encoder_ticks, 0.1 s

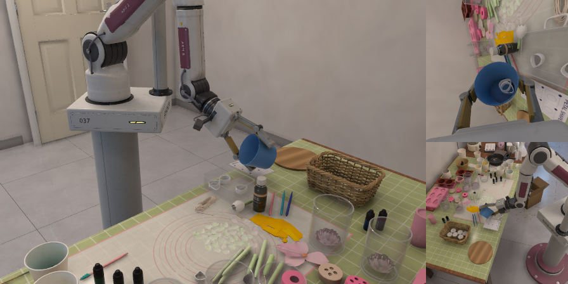R joints -59 44 131 8 -56 -95, 354 504 120, 54 68 -49, -25 -43 -87, 86. Camera 1247 384 557, -91 -1 -41, -2 100 3
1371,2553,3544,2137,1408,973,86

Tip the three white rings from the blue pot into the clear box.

1370,2572,3546,2137,1367,1117,81
